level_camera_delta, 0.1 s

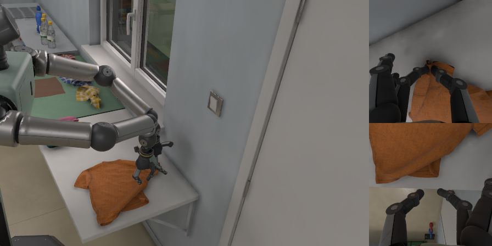R -43 1134 1211, 0 100 1, 78 0 63, 27, tips 0 -23 145, 23 103 129, 0 22 146, -23 102 129. L 5 1240 1460, 15 98 9, 11 7 -99, 0, tips 0 9 145, 23 -79 145, 0 -9 146, -23 -77 145. Base. Camera 2049, 7 55 83, 99 -12 0

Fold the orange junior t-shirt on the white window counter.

R507500513500510500500t500500500i500500500m500501500r500500500 L500500500t500474485i500500500m500538474r500500500 B500500500
